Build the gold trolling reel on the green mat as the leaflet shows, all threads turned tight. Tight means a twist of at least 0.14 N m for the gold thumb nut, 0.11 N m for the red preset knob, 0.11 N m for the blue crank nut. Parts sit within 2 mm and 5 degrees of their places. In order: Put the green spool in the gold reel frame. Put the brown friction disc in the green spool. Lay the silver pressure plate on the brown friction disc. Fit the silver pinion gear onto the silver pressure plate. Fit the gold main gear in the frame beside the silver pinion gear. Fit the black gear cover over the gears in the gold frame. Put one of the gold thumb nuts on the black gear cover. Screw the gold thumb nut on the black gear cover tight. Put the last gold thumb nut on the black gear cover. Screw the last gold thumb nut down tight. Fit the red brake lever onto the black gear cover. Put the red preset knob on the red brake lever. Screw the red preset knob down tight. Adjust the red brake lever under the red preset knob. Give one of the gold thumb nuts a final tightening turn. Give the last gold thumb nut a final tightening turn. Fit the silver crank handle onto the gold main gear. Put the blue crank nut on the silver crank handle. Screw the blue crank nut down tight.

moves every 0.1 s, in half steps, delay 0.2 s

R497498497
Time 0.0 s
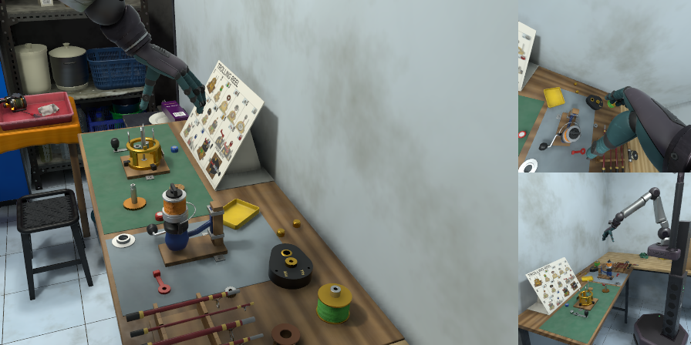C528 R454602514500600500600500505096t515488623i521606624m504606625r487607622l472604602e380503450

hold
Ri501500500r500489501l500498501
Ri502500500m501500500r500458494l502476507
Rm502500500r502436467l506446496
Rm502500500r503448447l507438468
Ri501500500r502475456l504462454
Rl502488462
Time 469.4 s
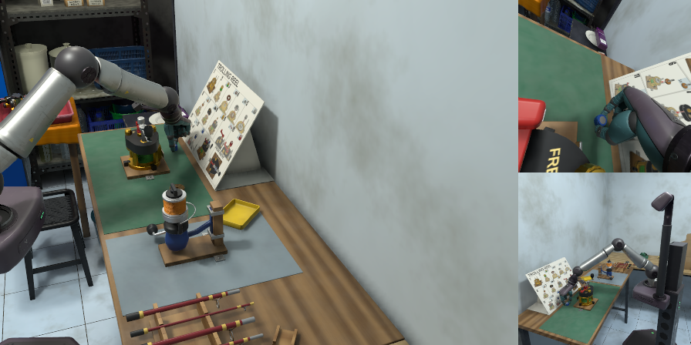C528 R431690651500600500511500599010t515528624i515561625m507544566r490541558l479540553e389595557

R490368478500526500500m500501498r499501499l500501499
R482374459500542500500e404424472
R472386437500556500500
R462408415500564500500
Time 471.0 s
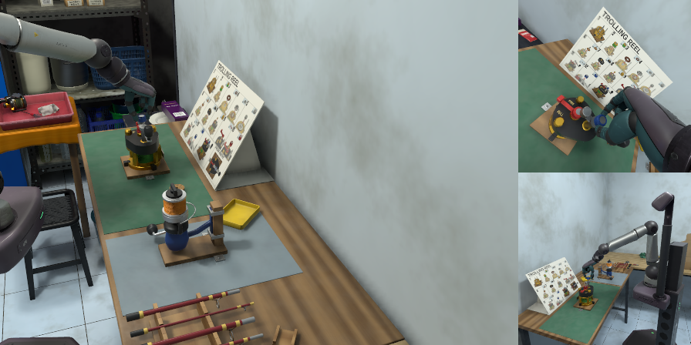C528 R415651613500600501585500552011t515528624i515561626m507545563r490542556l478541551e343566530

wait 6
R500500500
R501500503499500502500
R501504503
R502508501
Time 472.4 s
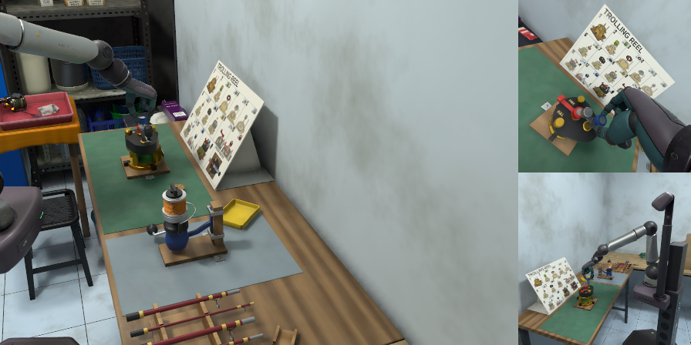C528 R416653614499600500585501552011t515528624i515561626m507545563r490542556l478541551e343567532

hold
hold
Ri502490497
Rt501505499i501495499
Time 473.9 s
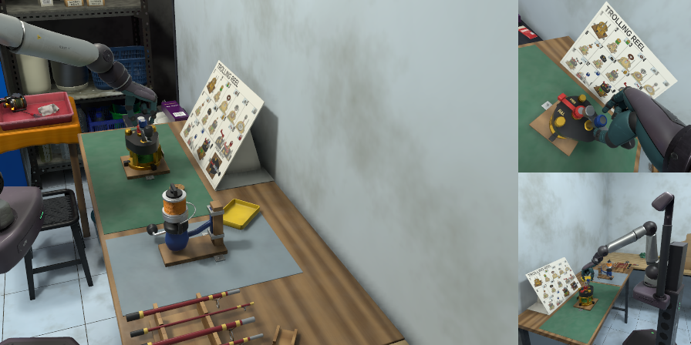C528 R415655614499600500585501552021t515521624i515572626m506543572r490540563l478540556e343567533

Rr500500502
R499498497
Rm500500501
Rt500501500i500497500
Rt500505500i500493500
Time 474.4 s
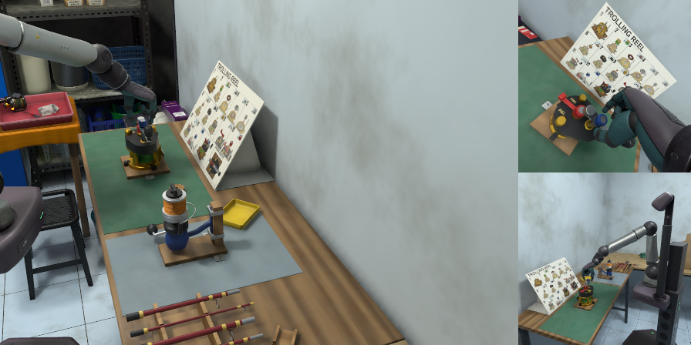C528 R415654613500600500585500552021t515521624i515572626m506544574r490540566l479539560e343567532

hold
Rt499505500i500493500
Rt499504500i500493500
Rt500504500i500497499
Rt500504500
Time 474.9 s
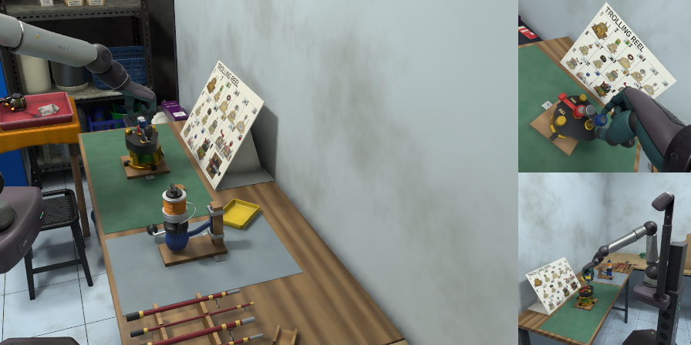C528 R415654613500600500585500552013t515527624i515565626m506543574r490540566l479539560e343567532

Rt500501500i501494499
Rt501505499i502489498m500500499r500500499l500500499
Rt501509497i503484496m500500497r500500497l500500497
Rt501511497i503484495l501500497
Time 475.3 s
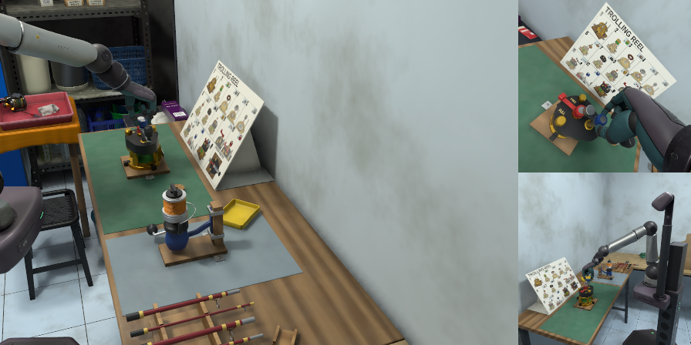C528 R415654613500600500585500552010t515529625i515564626m506544574r490540566l479539560e343567532

Ri502485495m500500497r500500497
Rm500500497r500500497l501501497
Rm500500497
Rm500500497r500500497
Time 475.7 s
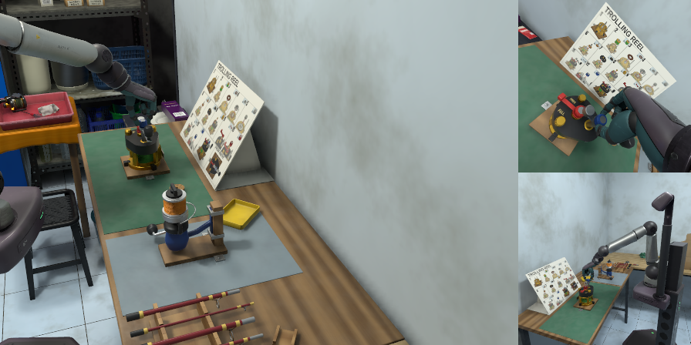C528 R415654613500600500586500552009t515529624i516562626m506544571r490540563l479539557e343567532

Rt501511497m500500497r500500497l500500498
hold
Rm500500497r500501497l500500498
hold
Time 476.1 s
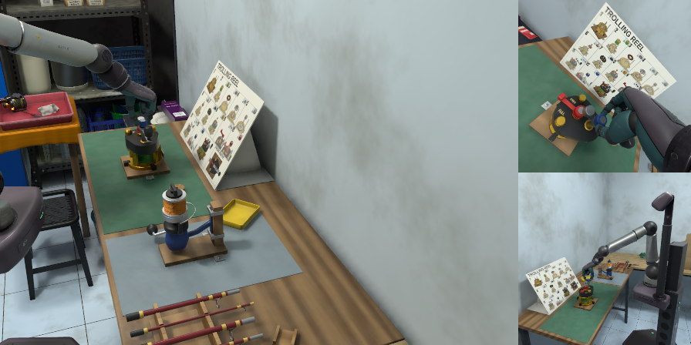C528 R415654613500600500585500552009t515529624i516562626m506544567r490540559l479540553e343567532

Rm500500497l500501499
hold
Rm500501498r499501499l500501499
hold
hold
Rr500502499
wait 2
Ri502490497m500500501r500499501l500500501
Rt500499500i500501500m500500502r500499502
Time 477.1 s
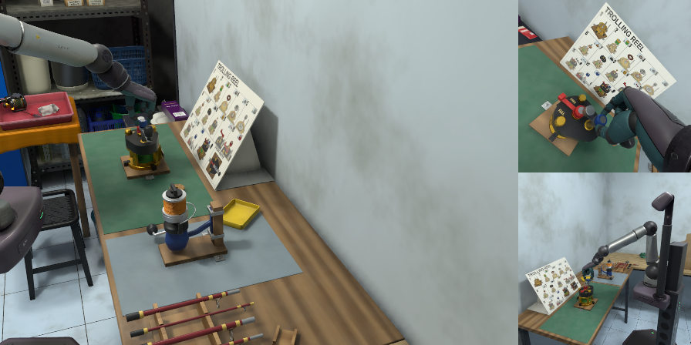C528 R415654613500600500585500552010t515529624i516563626m506545563r490543556l478541551e343567532

Rt499495500i500505500m500500503r500499502l500499502
Rt496496500i504503500r500499502l501499502
Rt490499500i510500500m500500502r500499502l501499502
Rt486504500i513495500m500500502r500500502
Rt487507500i511493500l500500502
Rt495509500i505492499m500500502r500500501
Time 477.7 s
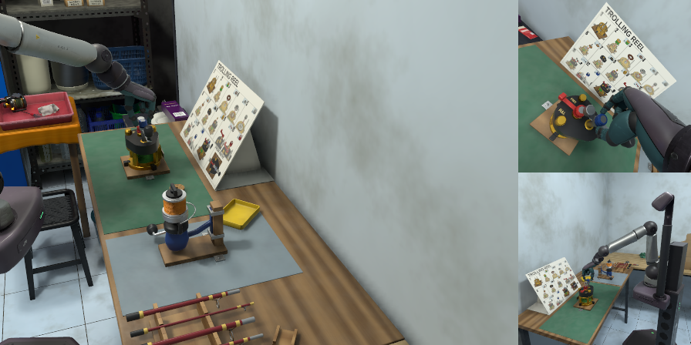C528 R415654613500600500585500552015t509526624i523566626m506545566r490541559l479540554e343567532

Rt504511499i498490498r500500501
Rt510513499i493487497
Rt511508499r500500501
Rt510507499i494491497
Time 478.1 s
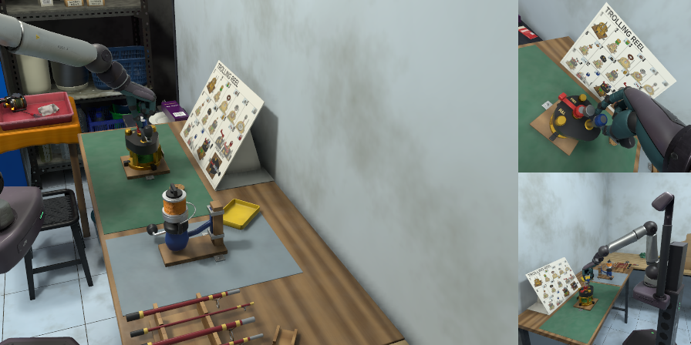C528 R415654613500600500585500552001t502535624i530558626m506545568r490542561l478540555e343567532

Rt511507499m500500501
Rt511507498i494491496l501500501
Rt512508498i494490496
Rt512509497i493490496
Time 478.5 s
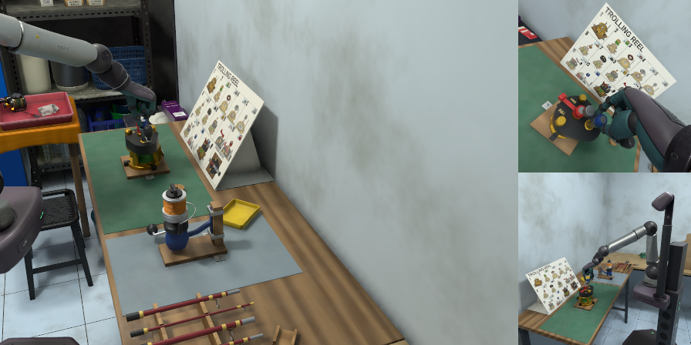C528 R415654614500600500585500552003t504534625i527559627m506545569r490542561l478540555e343566532

Rt512510496i494489495
Rt511512496i495488495
R499498497r500500501
Rt503499500i497499500
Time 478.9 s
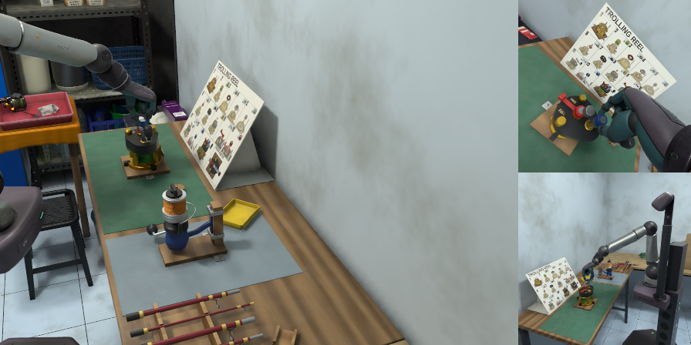C528 R415654614500600500585500552009t512530624i519563627m506545569r490542561l479540556e343567532

Rt502497500i498502500
Rt502495500i499504500
Rt498496500i501503500
Rt492498500i508501500
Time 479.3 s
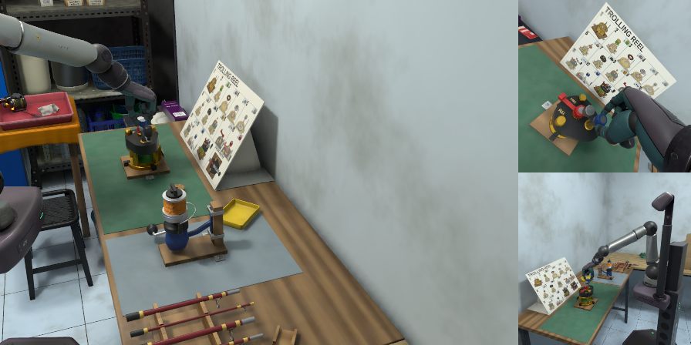C528 R415654613500600500585500552012t516528625i515565627m506545569r490542562l479540556e343567532

Rt486503500i513497500
Rt485507500i514493500
Rt491508499i509492499
Rt500510499i501490498
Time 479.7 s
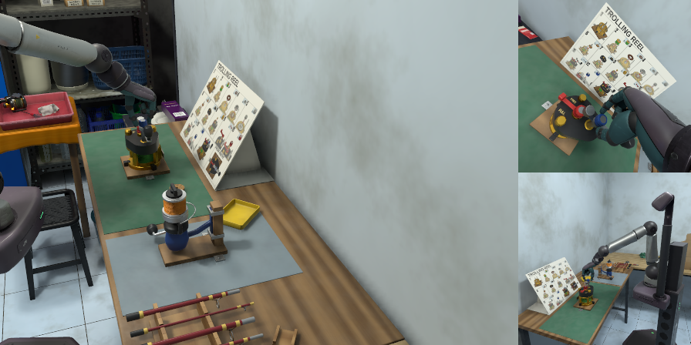C528 R415654613500600500585500552014t506526625i525565627m506545569r490542562l479540556e343567532

Rt507512499i494488497
Rt510512499i493487497
Rt511507499i494491497
hold
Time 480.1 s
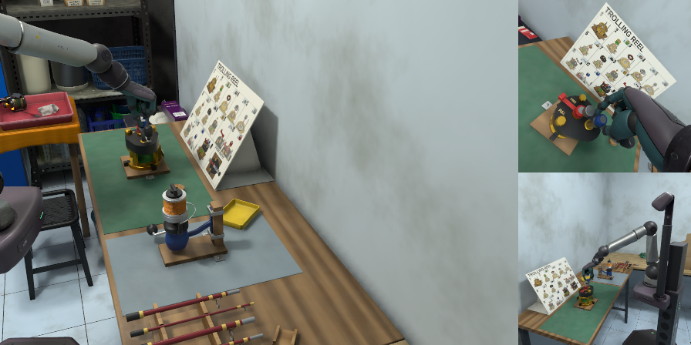C528 R415654614500600500585500552001t502535624i529557626m506545569r490542562l479540556e343567532

Rt511507498i494491496
Rt511508498i493491496
Rt512509497i493491496
Rt512510497i493490496
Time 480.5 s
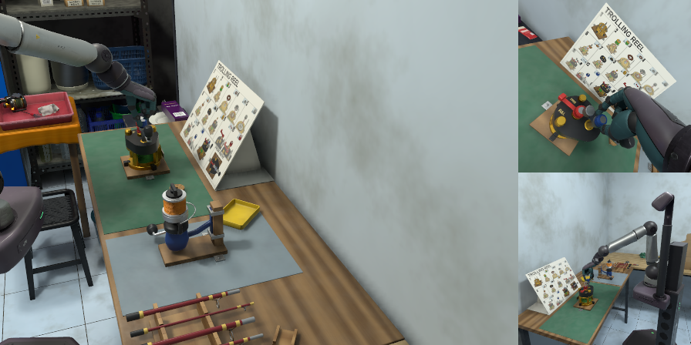C528 R415654614500600500585500552004t505533624i526559626m506545569r490542562l479540556e343567532

Rt512511496
Ri497487496
Rt508513496
Rt502498500i497501500
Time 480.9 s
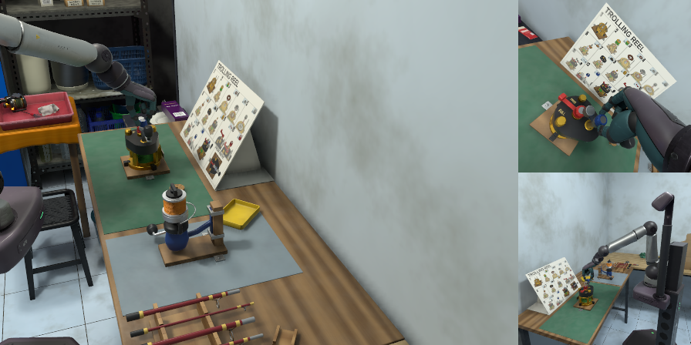C528 R415654614500600500585500552009t513530624i518563626m506545569r490542562l479540556e343567532

Rt501495500i498504500
Rt500495500i499504499
Rt495497500i505502499
Rt488501500i511499500
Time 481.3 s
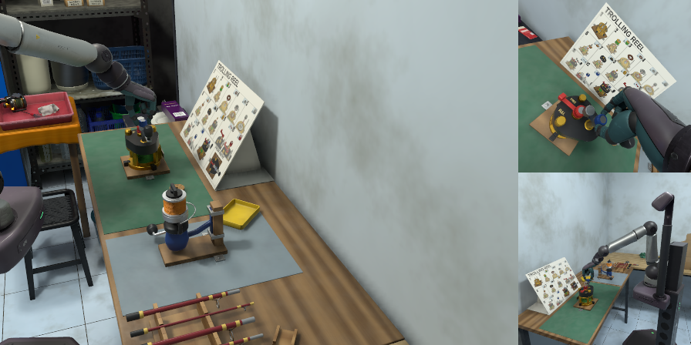C528 R415654613500600500585500552013t516527624i515566627m506545569r490542562l479540556e343567532

Rt484506500i514495500
Rt488508500i511492500
Rt496509500i504491499
Rt505511499i497489498
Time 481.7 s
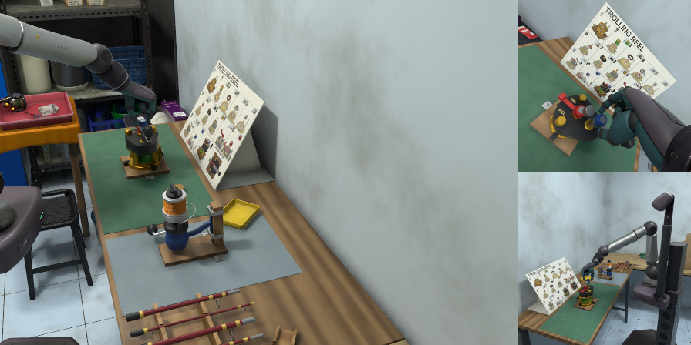C528 R415654613500600500585500552011t503528625i528564626m506545569r490542562l479540556e343567532

Rt510513498i493487496
Rt511508499i494490497
Ri494491497
Rt510507499i494491497
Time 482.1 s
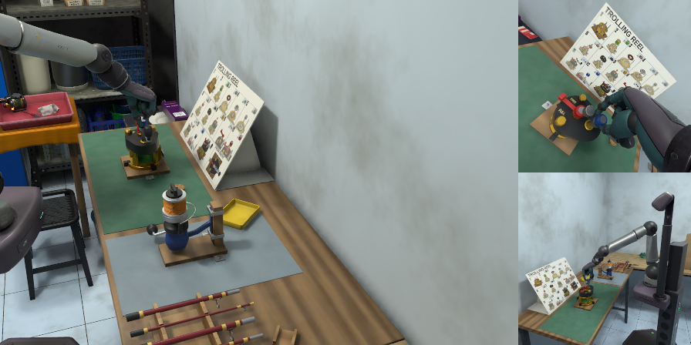C528 R415654613500600500585500552001t503535624i528557626m506545569r490542562l479540556e343567532

Rt511508498i494491496
R499500497t512508497i494490496
Rt513510497i494490496
Ri494489496
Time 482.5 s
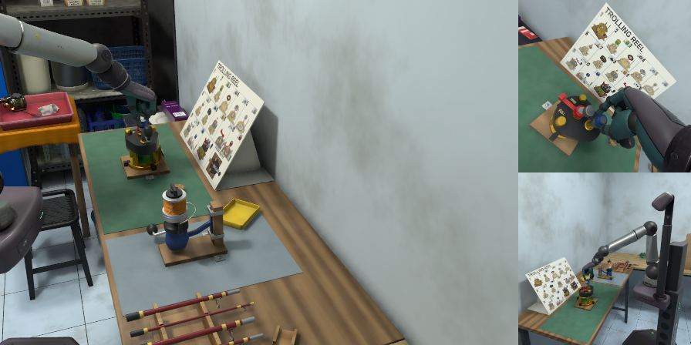C528 R415654614500600500585500552005t505533625i525560626m506545569r490542562l479540556e343567532

Rt511512496i495488496
hold
Rt504499499i497500499
Rt502496500i499503500
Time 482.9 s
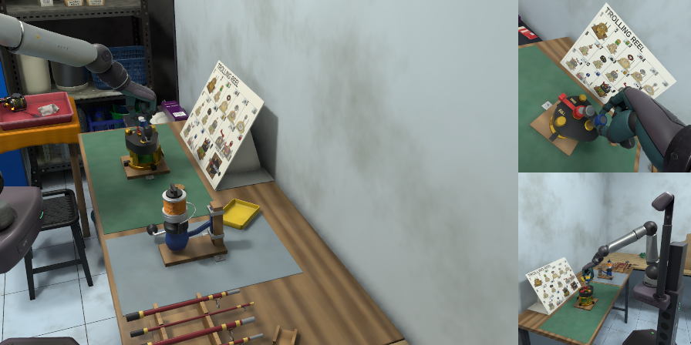C528 R415654614500600500585500552009t514530625i517563627m506545569r490542562l479540556e343567532

Rt501495500i499504500
Rt497496500i503503500
Rt490499500i508500500
Rt485504500i513496500
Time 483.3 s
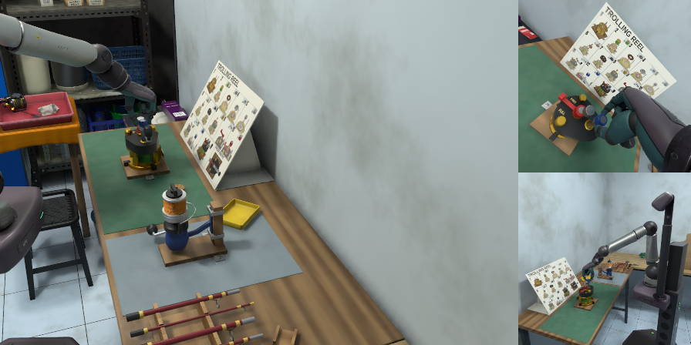C528 R415655613500600500585500552015t517526624i515566626m507545569r490542562l479540556e343567532

Rt485508500i513493500
Rt493509500i508492499
Rt502511499i500490498
Rt509512499i494487497
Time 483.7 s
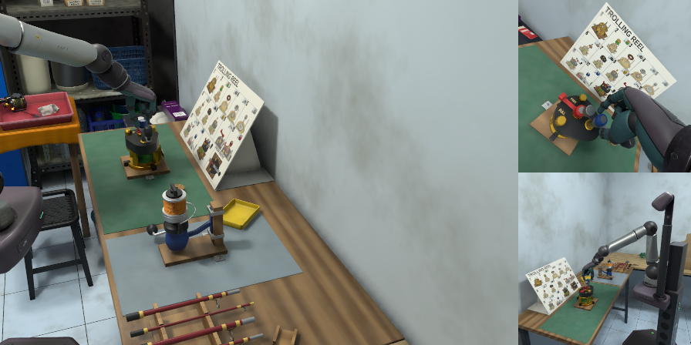C528 R415655613500600500585500552009t500530625i529562627m506545569r490542562l479540556e343567532

Rt510512498i493488496
Rt511507499i494491497
Ri494491497
Rt512507498i494491496
